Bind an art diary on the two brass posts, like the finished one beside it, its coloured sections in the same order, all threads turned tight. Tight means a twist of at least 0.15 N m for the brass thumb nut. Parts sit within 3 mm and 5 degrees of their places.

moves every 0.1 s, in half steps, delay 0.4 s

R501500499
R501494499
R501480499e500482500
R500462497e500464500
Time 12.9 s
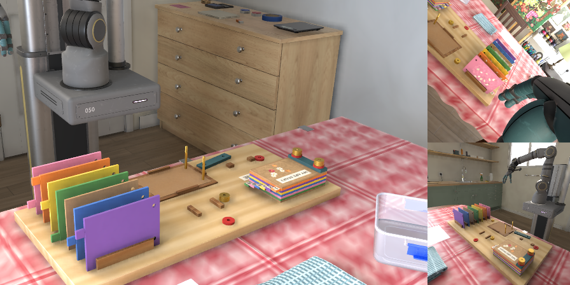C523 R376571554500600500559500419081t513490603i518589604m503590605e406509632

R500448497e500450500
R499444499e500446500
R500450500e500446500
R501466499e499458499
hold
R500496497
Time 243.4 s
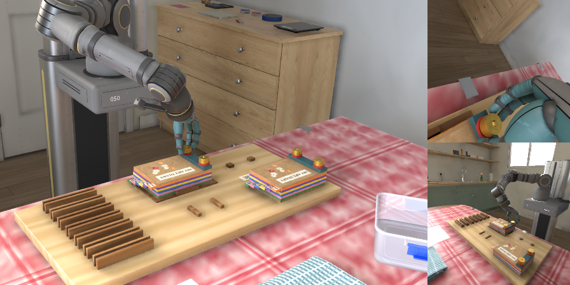C523 R483625542501600499539500592031t513518604i520561606m506562605e411556555

hold
R500500503t500505500i500493500m500494500
R501500504t500511500i500488500m500488500
Rt500504499i500497499m499498499
Rt501513497i499493498m499494498
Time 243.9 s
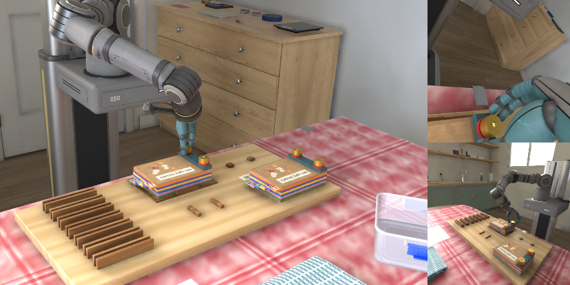C523 R484625542500600500518500598031t513518604i520561606m506562605e417556554

Rt502521492i498490496m499491495
Rt503526490i498487496m499488495
Rt502521492i498490496m500491496
Rt503522491i498489496m500490496
R501498501t503525490i498488496m500489496
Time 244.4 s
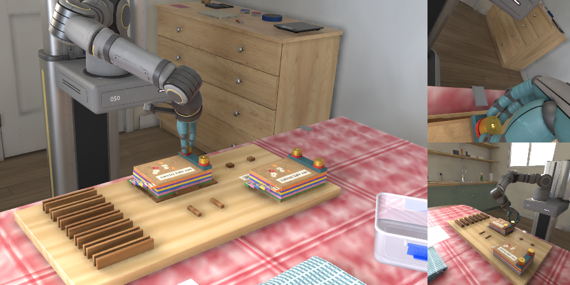C523 R484625543500600500518500598017t513525604i520554605m505554605e417556554

hold
R501498501500504500500
R501498501500514500500t503525489m500489495
R501498501500528500500
R501498501500542500500
R501498501500550500500
R501498501500554500500
R501498501500556500500e450494514
R501498501500556500500t508525490
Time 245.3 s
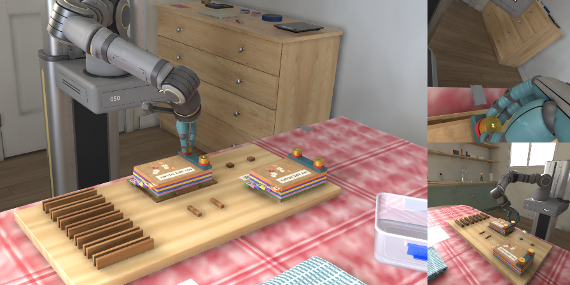C523 R484625543500600500525500597014t512526604i520552605m506553605e416556554

R501498501499556499500
R501498501499554499500
R501498501500556500500t511525489
R501498501500556500500
R501498501500556500500
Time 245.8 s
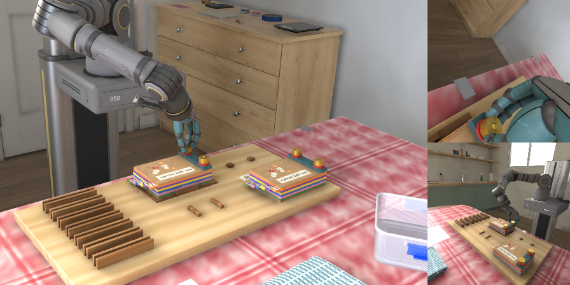C523 R483625543500600500559500581014t508527603i520552605m506553604e406554556

R501498501500554500500
R501498501500554500500t512526489
R501498501500554500500
R500498503499548499500
R500498503499538499500t513526489m498488495
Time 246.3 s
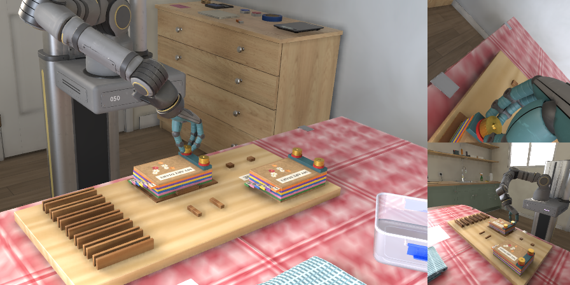C523 R484625543500600500586501552013t508526603i520551605m506553604e399549560

R500498503501528499500
R501498501501522499500
R501500501500518500500t514526488i498489495m500489495
R501498501500518500500
R501498501500524500500
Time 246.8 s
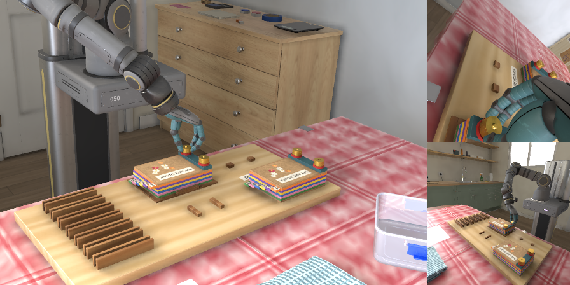C523 R484625543500600499598500519013t508526604i520551605m506553604e397540564

R500498503500536500500
R501500504500540500500
R501500504500534500500
R501498504501526501500
R503498503501522501500t514526488i497488496
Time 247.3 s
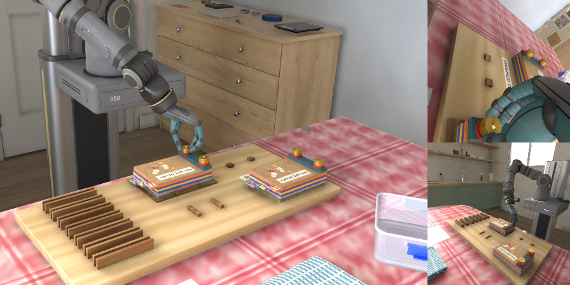C523 R484625543500600500600500504013t510526604i521552604m505552604e398535565

R503500503500520503500
R501500504500518500500
R501500504500524500500
R501500504500536500500
R501500504501546501500
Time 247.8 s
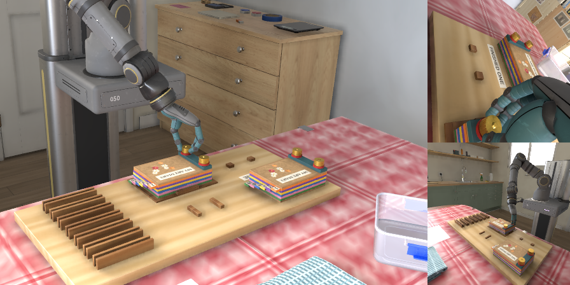C523 R483625543500600500598500481013t510526604i521552604m505553604e405525569

R501500504500552503500t515526488i497487495
R503498503499546501500
R503498503499530501500
hold
hold
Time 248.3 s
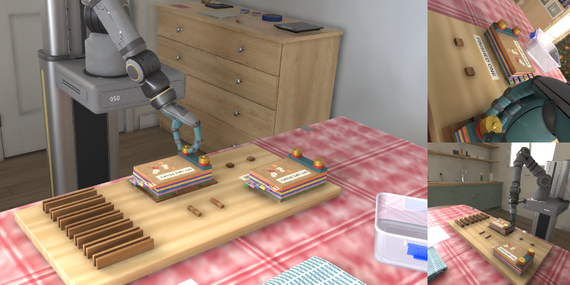C523 R483625543500600500592500461014t510526604i521552605m505553604e417516573

hold
R501500501
R500500500500500500500
hold
hold
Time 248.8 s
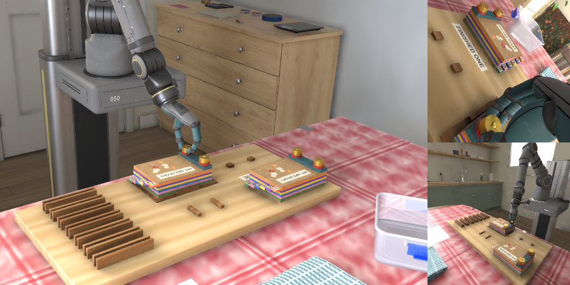C523 R484625543500600500582500443014t512526604i521553605m505552604e428511578

hold
R503498503500498500500t511523490i497488496m499491496
R503500503500496500500t506510497i499495498m499496498
R503500503501492501500t500499500i500501500m500501500
R503500503501486501500
R503500503501466501500t501498500i500502500m501502500
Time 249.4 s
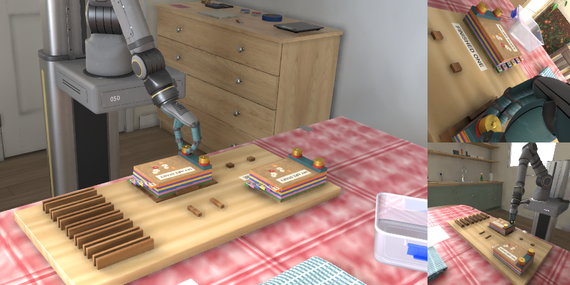C523 R483625543500600499582499443014t512526604i521553605m505552604e428511578

R501502504501444501500t502499500i500502500m500502500
R500502503501418501500t502496500i500505500m500505500
R499498496499400499500t502493500i500506500m500507500e331658435
R496492487497390497500t501494500m500508500
R496492487499384496500t500497500i499503500m500503500
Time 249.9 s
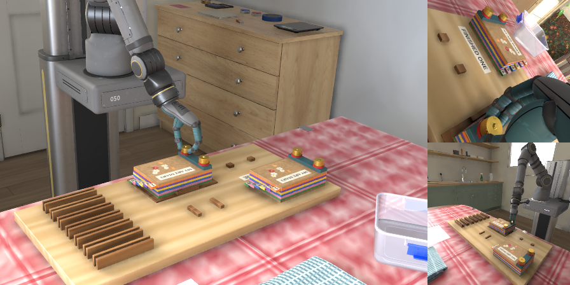C523 R484625543500600500587500450018t511523604i521554605m505554604e424512576

R497496494500382497500
R499500499501380499500
R500500500503382500500
R501500501501382501500
R500500503501382501500
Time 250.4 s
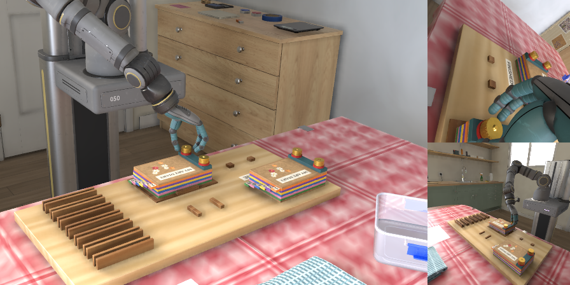C523 R484625543499600499598501517032t513517604i521560605m505563605e396541564

R500500503500386500500
R501498501500418500500
hold
hold
R497500500
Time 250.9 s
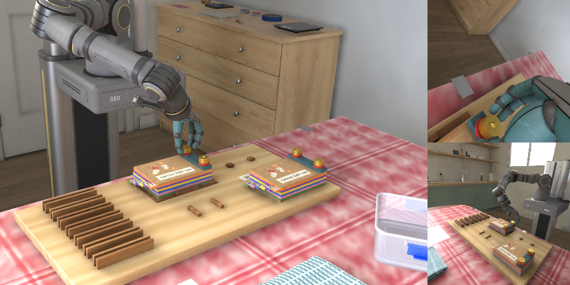C523 R484625543500600500551500586032t513517604i520561605m505562605e408557556

hold
hold
hold
Rt500502500i500498500m500498500
Rt500508500i500493500m500493500
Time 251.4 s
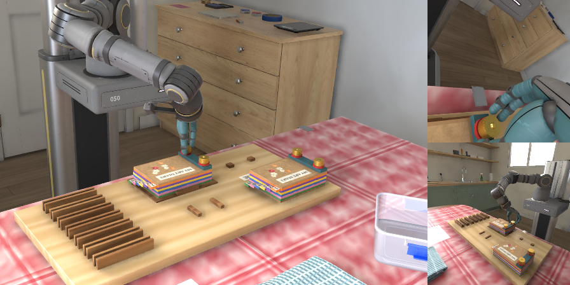C523 R484625543500600500517500598032t513517604i520561605m505562605e416558554

Rt500511500i500489500m500489500
Rt500506501i500495501m500494501
Rt500506498i500498499m500498499
Rt501514495i499495497m500496497
Rt502523491i498490496m500492496
Rm500491496
Rt503523490i498488496m499489496
R499498501500510500500t503524490
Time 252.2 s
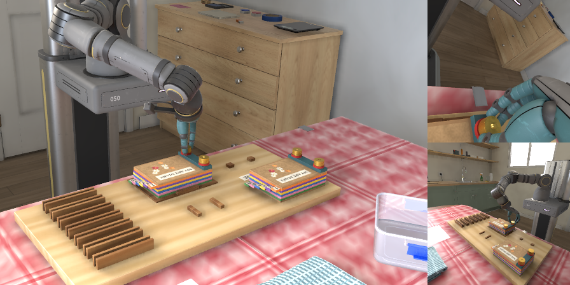C523 R484625543500600500518500598018t513524604i520554605m505555605e416558554

R499498501500522500500
R500498503500536500500
R501500501500546500500e459502508
R501500501500552500500
R501500501500554500500
R501498501500554500500
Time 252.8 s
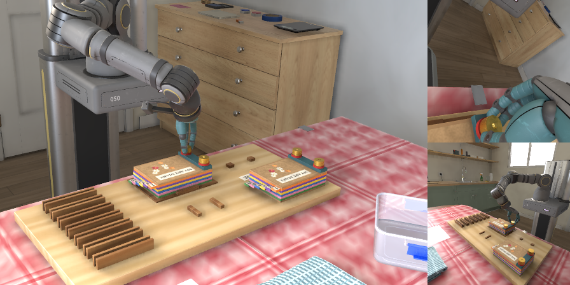C523 R483625543500600499525500597014t512527604i520553604m504553604e415558554

R503498500500554500500t508524490
R503498500501544499500
R500500500501532499500t511524490i498489496
R500500500500524500500
R500498500500520500500
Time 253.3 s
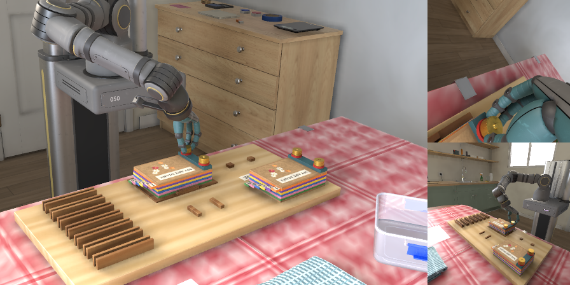C523 R483625543500600499558501582013t508527603i520552604m505553604e406557556

R500498500500518500500
R500498500500520500500t513524489
R500500500500530500500
R500500500500540500500
R500498503500540500500
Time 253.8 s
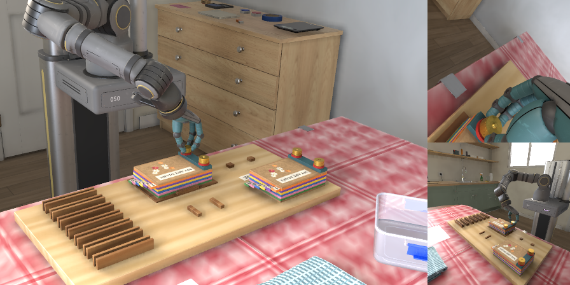C523 R483625543500600500574500567013t507527603i520552604m505553604e401554558

R500498503500532500500
R500498503500524500500t514524490i497488496m500490495
R500498503500520500500
R500498503500518500500t516524489
R500498503500518500500
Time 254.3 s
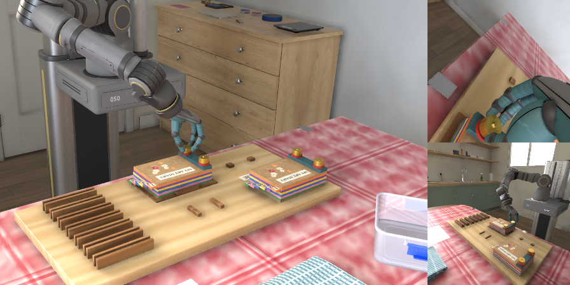C523 R483625543500600500587500549012t507528603i521552604m505553604e397551560

R500500503500518500500
R500500503500520500500
R499500501500520500500t517524489i497487495
R500498503500520500500
R500498503500518500500t518525489
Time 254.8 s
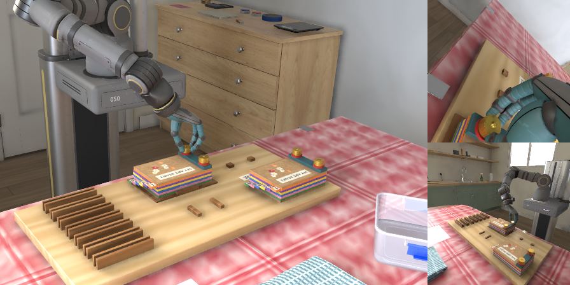C523 R484625543500600500593500536012t507528603i520552605m505552604e396548562

R500498503500518500500
R500500503500520500500
R500498500500496500500
hold
R501500504i498484494m500498500
